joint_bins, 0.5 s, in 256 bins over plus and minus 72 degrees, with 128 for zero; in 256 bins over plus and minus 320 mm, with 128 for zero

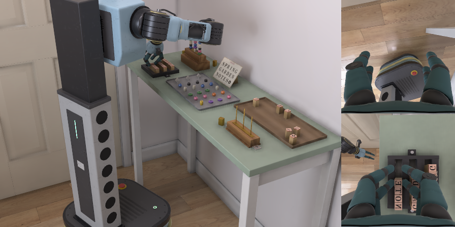R joints 74 15 -96 106 61 -59 117, 377 122 873, 15 45 -88, 94 -34 -2, 14, tips 19 -15 131, 19 15 131, -19 15 131, -19 -15 131. L joints 15 49 -102 63 -155 15 44, 145 378 464, 0 0 -100, 87 -49 0, 112, tips 19 66 131, 19 -66 131, -19 -66 131, -19 66 131. Torso joints 694. Base. Camera -977 -1303 1626, 64 61 -47, 69 -73 -1

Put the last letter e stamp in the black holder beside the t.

127 128 128 128 127 128 128 39 128 127 128 128 129 128 128 128 128 128 127 128 128 128 128 128 128 128 128 255 128 128 128 128 128 128 128 128 128 128 128 128 128 128 128 128
